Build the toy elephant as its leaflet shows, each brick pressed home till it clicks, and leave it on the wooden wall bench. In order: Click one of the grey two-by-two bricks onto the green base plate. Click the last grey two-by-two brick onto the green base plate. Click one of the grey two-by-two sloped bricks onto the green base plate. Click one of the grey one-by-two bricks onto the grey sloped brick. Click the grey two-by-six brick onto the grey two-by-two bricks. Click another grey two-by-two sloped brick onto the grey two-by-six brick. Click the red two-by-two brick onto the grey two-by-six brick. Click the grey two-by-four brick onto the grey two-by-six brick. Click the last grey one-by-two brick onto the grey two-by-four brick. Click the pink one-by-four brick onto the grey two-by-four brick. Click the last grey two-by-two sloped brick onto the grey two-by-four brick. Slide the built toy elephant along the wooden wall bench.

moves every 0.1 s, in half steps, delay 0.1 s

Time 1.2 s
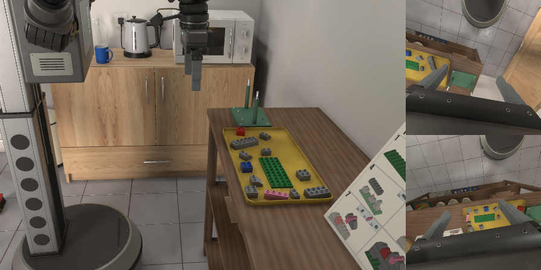C528 R494576461500600500483500598110e438494436 L493576576500600500483500598110e437484612

hold
B500500498
B500500492
B500500484
B500500476
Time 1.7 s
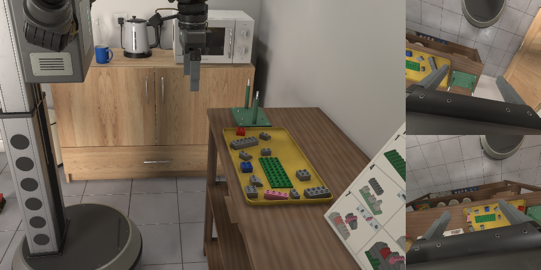C528 R492576458500600500485500599110e435494434 L493576574500600500485500599110e438484611

R497500496 B500500468
B500500461
L500500498 B501500454
B501500448
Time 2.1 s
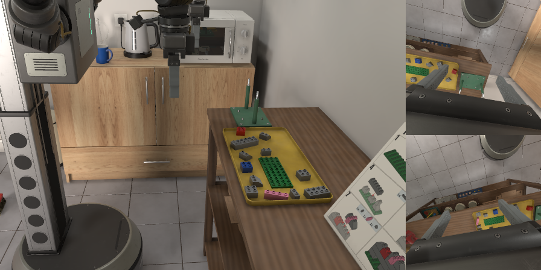C528 R480576445500600500496500600110e421494427 L494576559500600500496500600110e444484603

L500500498 B500500441
R498500498 B500500436
B501500431
B501500428
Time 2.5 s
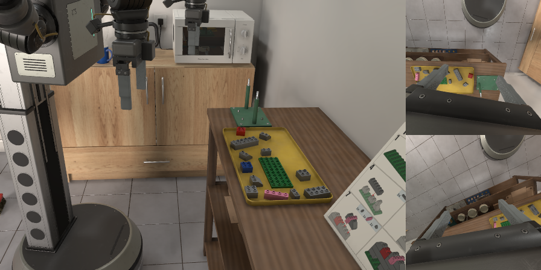C528 R457576426500600500515500599110e396494420 L493576535500600500515500599110e451484587

B500500423
B500500419
B501500419
L498498500 B501500416
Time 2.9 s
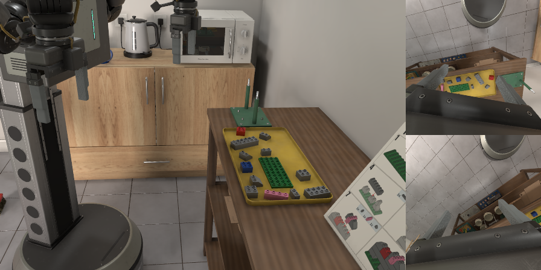C528 R424576408500600500537500593110e363494417 L484576507500600500538500593110e456484567

R498500500 B500500415
B500500416
B501500417
B501500418
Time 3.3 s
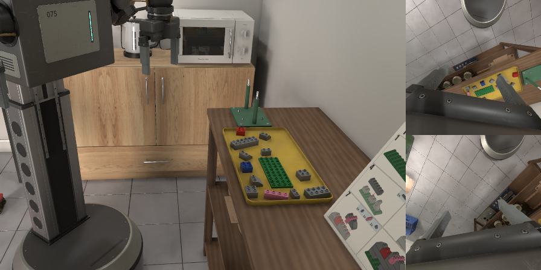C528 R385576399500600500560500580110e328494423 L468576479500600500560500580110e456484545

B500500420
B500500422
R500498502 B501500426
B501500431
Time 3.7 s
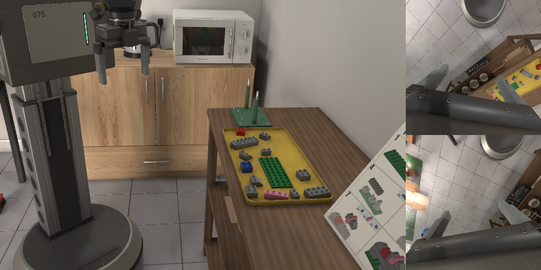C528 R348576400500600500577500564110e298494436 L447576458500600500577500564110e451484525

B500500436
B500500441
R502498502 B501500448
B501500455
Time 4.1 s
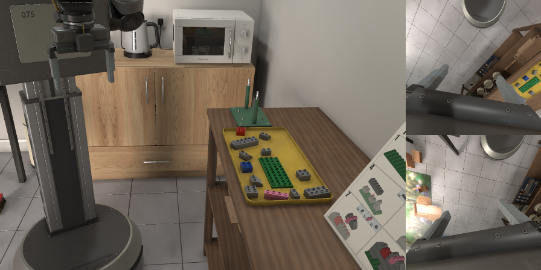C528 R320576406500600500587500550110e278494451 L429576446500600500587500550110e444484511

R504500499 L502500502 B500500461
B500500468
L502500502 B500500476
B500500484
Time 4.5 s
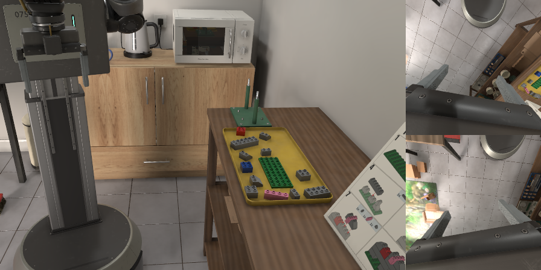C528 R306576411500600500591500541110e268494460 L418576441500600500591500541110e439484504

R504500499 L504500501 B500500492
B503500501
B509500512
B517500524
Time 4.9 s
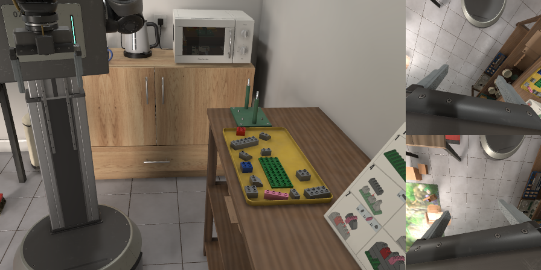C528 R306576411500600500591500541110e269494459 L418575440500600500591500541110e440484502

R505500495 B526501536
R507502493 L507504495 B534501547
R509502495 B542502555
R508500497 B548503563
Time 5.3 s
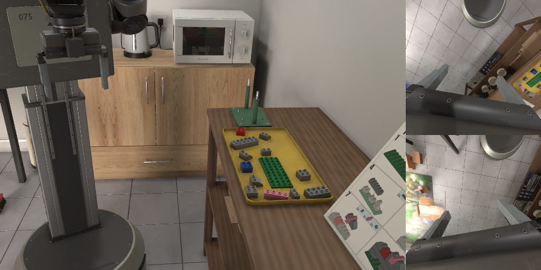C528 R332576391500600500585500552110e289494434 L439576435500600500585500552110e453484500

B553503571
L506500501 B556504574
B558504578
R504498501 B560505579
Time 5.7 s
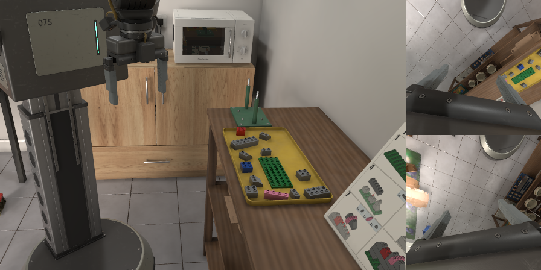C528 R382576366500600500572500570110e330493399 L476576432500600500572500570110e475484499

B560505578
B557504575
B553504570
R497498505 B549503565
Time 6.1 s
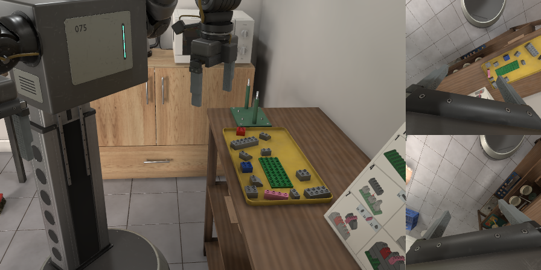C528 R438576352500600500554500584110e379493372 L515576438500600500554500584110e498484503

B543503556
L496498503 B537502548
R494498501 B529502538
L494498501 B521501527
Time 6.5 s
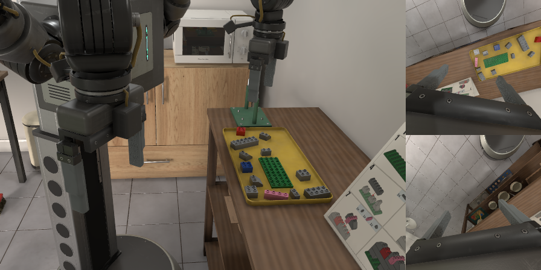C528 R476576350500600500540500591110e415493361 L539576447500600500541500591110e512484509

R492498501 B512501515
R488496502 L490496498
R490498499
hold
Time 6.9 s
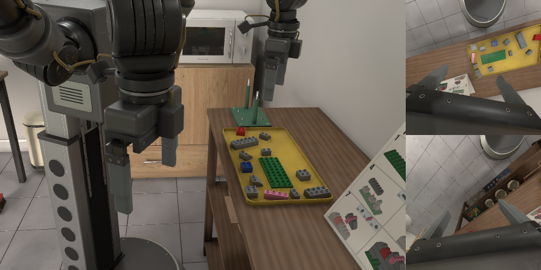C528 R481576350500600500538500592110e420493360 L542576448500600500539500592110e515484509

hold
hold
hold
L500500502
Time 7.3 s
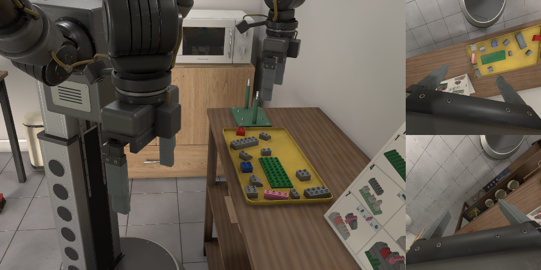C528 R482576351500600500538500592110e420494360 L543576449500600500538500592110e515484509

hold
hold
hold
L498538500500492500460 B500500500
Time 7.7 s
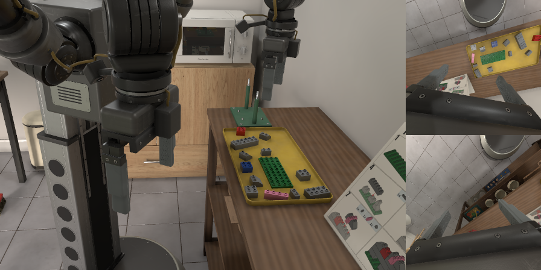C528 R482576351500600500538500593110e420494360 L542576449500600500538500592110e515484509

L494578501500484500460
L492604501500478500460e550550482
L492610501500476500460e558562483
L492612501500476500460e562574483
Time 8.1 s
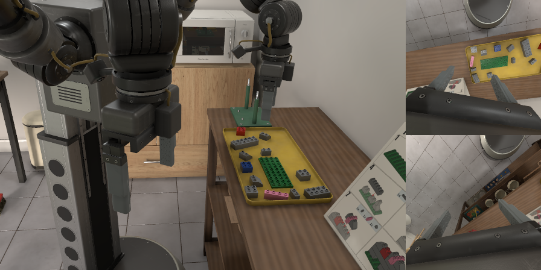C528 R482576351500600500538500593110e420494360 L541595449500600500524500597070e524494506

L490614501500476500471e562582483
L490612501500476500500e560590485
L490614503500476498500e552594482
L492614501498476498500e546600485
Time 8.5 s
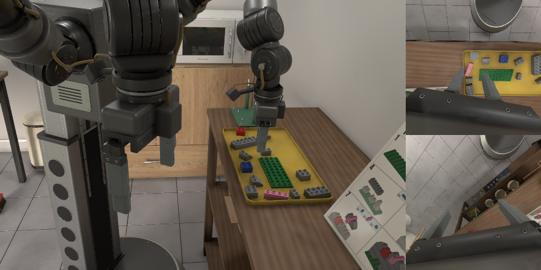C528 R482576351500600500538500593110e420494360 L539620449500600500507500600041e536513501

L492612501498478500500e543606488
L492600501500480500500e535602491
L492584503500484500500e521582489
L494554501e509550493
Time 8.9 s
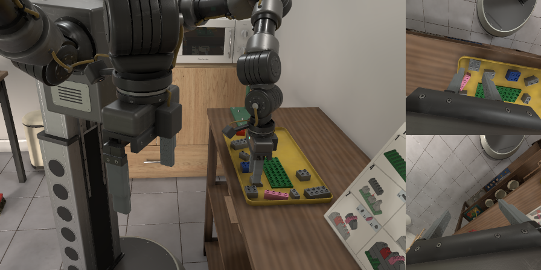C528 R482576351500600500538500593110e420493360 L537641450499600500492500600041e543533499

L498524500
L498506500500500498500
hold
hold
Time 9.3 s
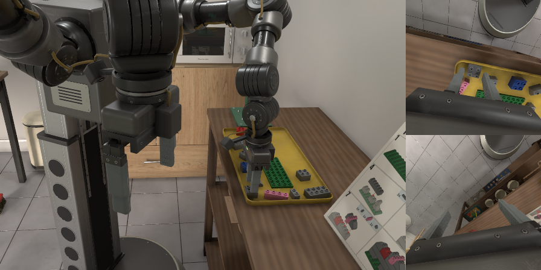C528 R482576351500600500538500592110e420494360 L537644450500600500491500600041e544536498

hold
L502504502
L503512506500502500500
L503524504e509526505
L500532502e511538504
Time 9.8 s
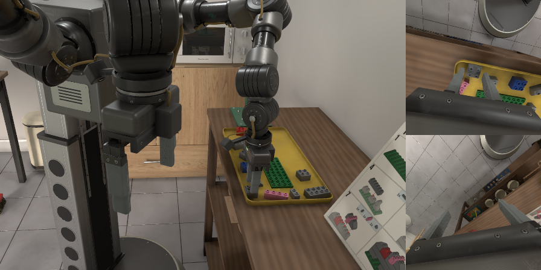C528 R482576351500600500538500593110e420494360 L537646450500600500492500600041e544538499

L500526502e509536503
L500514500e504518501
L500506500e500508498
L498502500
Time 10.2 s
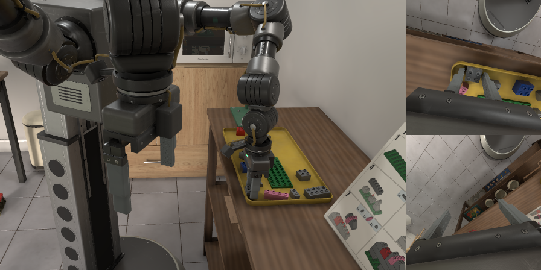C528 R482576351500600500538500593110e421494360 L537651450500600500492500600041e545543499

hold
L500500500500500500460
hold
hold
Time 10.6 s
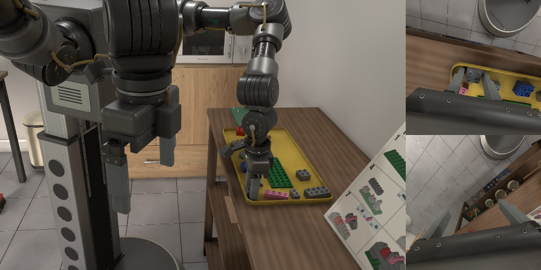C528 R482576351500600500538500592110e420494360 L537651450500600500492500600041e545543499

hold
hold
hold
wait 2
L500472502500494500500
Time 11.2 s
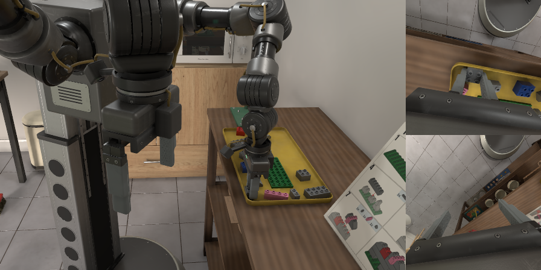C528 R482576351500600500538500593110e421494360 L537651450500600500492500600031e545543499

L503448504500482500500
L516448510500454500500
L529466518500428500500
L542486524500412500500
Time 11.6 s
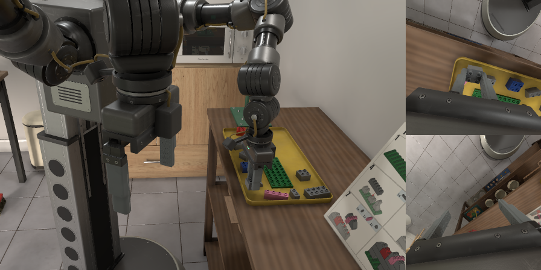C528 R481576351500600500538500593110e421494360 L539642452500600500469500595031e548538504

L551500529500406500500
L553506532500404500500
L551506533500402500500
L549506531500402500500
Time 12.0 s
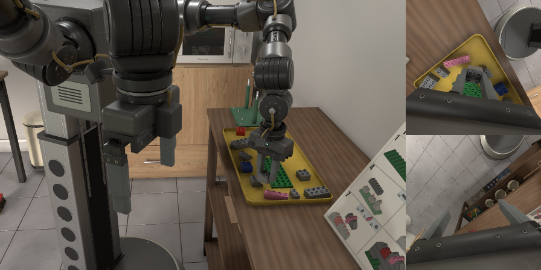C528 R482576351500600500538500593110e420494360 L550642458500600500415500553031e553543512

L547508527500408500500
L540516524500428500500
L529524518500452498500
L513522508500476498500
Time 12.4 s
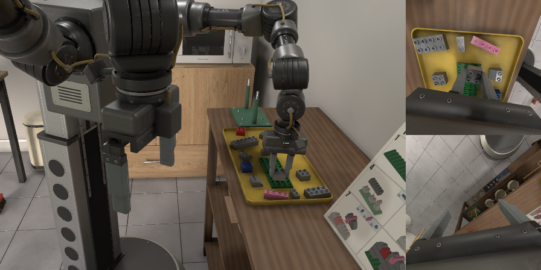C528 R482576351500600500538500593110e420494360 L559645463499600500400499497031e556549518

L505512503
L500504500500498500500
hold
hold
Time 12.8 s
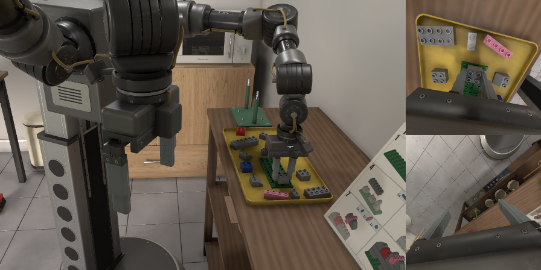C528 R482576351500600500538500592110e420494360 L560647464500600500401500489031e556551518

hold
L500502500
L500504500500502500500
L500506500
L500508500
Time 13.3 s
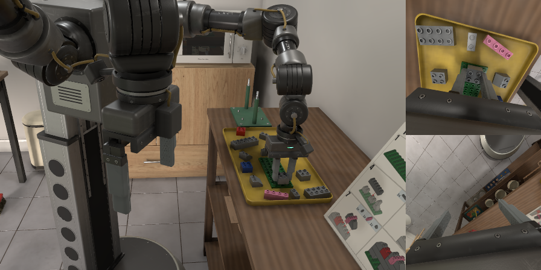C528 R482576351500600500538500593110e421494360 L560648463500600500400500490031e556551518

L500510500
L500510502
L500514502
L500518502
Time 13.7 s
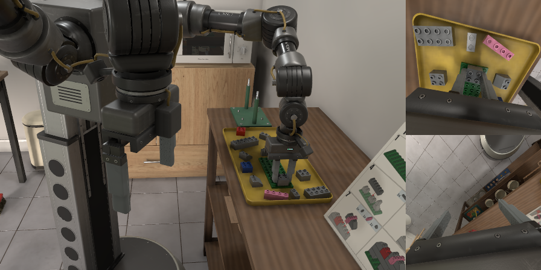C528 R481576351500600500538500593110e421494360 L560649463500600500400500490031e556552518

L500520502
L500520502
L500522502
hold
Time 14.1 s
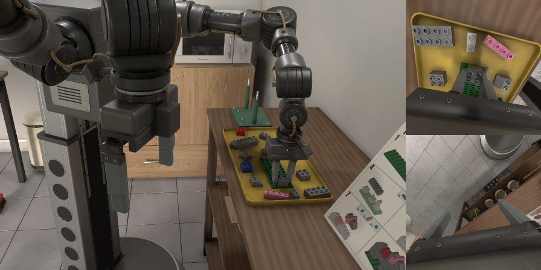C528 R481576351500600500538500593110e421494360 L560649463500600500400500490031e556553518

hold
L500510502
L500502502500500500511
L500500502
hold
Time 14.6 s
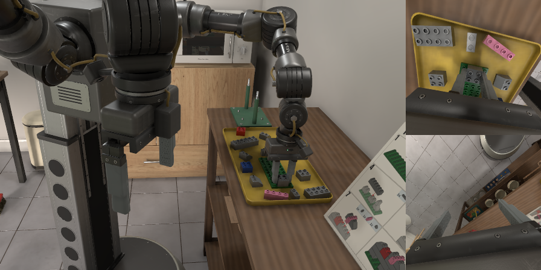C528 R482576351500600500538500592110e420494360 L560649463500600500400500490031e556552518

hold
L500498500
hold
hold
hold
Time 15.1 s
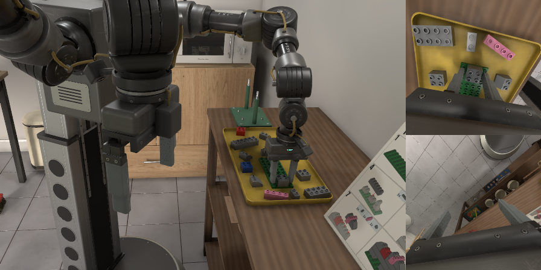C528 R482576351500600500538500592110e420494360 L560649463500600500400500490042e556552518

L509468507500496500500
L524440515500490500500e505454519
L553452529500484500500e508464529
L577486543500480500500e508488529
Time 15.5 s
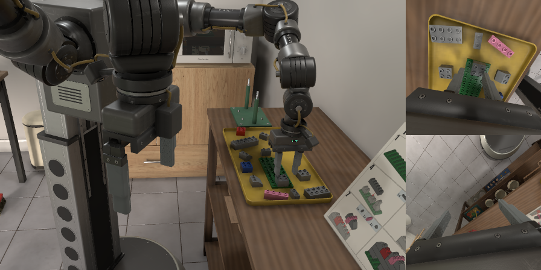C528 R482576351500600500538500593110e421493360 L566641466500600500401500484042e557546522

L575514543500480502500e507510523
L562524533500484500500e507520517
L531518518
hold
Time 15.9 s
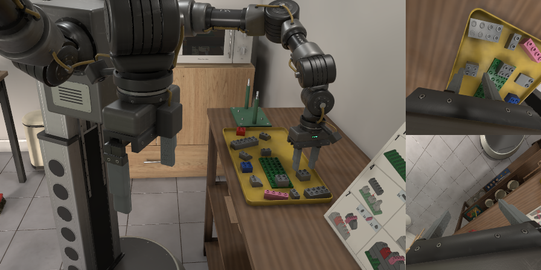C528 R482576351500600500538500593110e420494360 L579644473500600500404500473042e559549525

hold
hold
L500518500
L500534498500502500500
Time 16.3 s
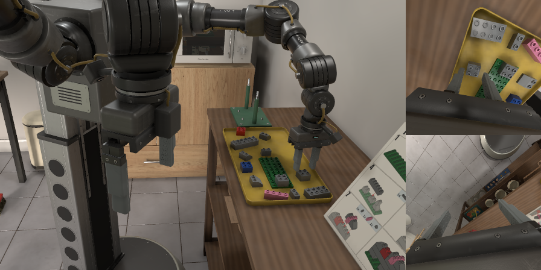C528 R482576351500600500538500592110e420494360 L578645473500600500404500473042e559550525

L500534498
L500520498
L498512500
hold
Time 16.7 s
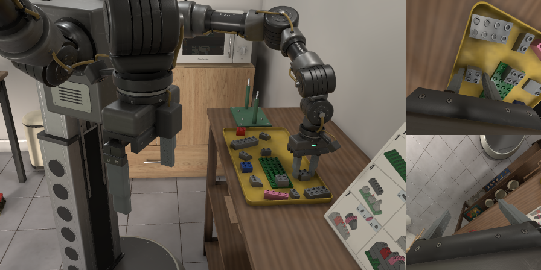C528 R482576351500600500538500593110e420494360 L578651473500600500403500474042e559553524

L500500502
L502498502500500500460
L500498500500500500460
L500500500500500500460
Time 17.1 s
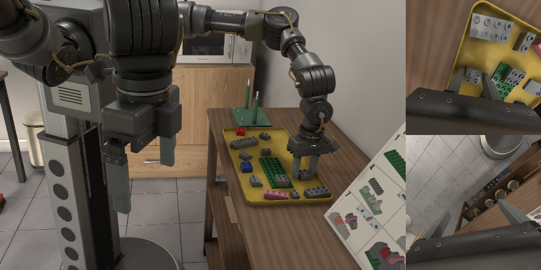C528 R482576351500600500538500593110e420494360 L578651473500600500403500474031e559553524

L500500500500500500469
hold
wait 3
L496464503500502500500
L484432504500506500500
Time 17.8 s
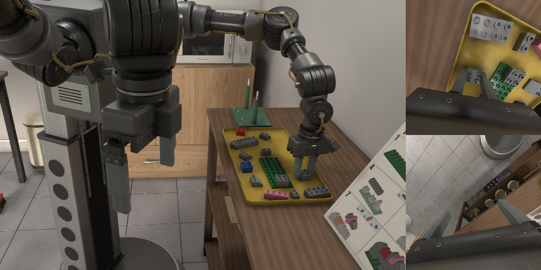C528 R482576351500600500538500593110e420494360 L578650473500600500403500474031e559552525

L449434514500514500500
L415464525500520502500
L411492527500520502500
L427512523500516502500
